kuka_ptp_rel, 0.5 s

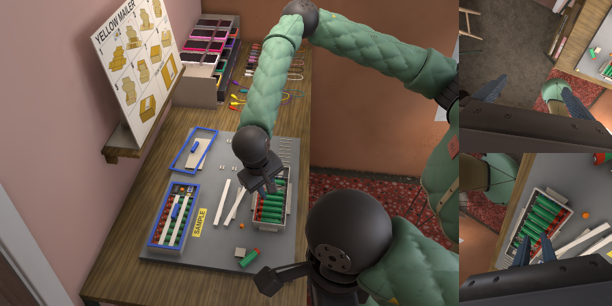R joints 111 16 -107 98 -61 90 -49, 677 80 92, -24 -17 -96, 79 54 -29, 21. L joints 146 72 -121 104 111 -108 31, 631 536 325, 0 0 -100, 0 -100 0, 110. Torso joints 490. Camera 741 786 865, 4 -74 -67, -100 -4 -2

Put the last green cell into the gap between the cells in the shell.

R: PTP_REL {A1 4.11, A2 -7.33, A3 -4.66, A4 -3.69, A5 0.11, A6 -16.19, A7 48.91}
L: PTP_REL {A1 0.04, A2 -0.07, A3 0.03, A4 -0.10, A5 0.06, A6 -0.07, A7 -0.03}
SET_torso({t1 -1.3})
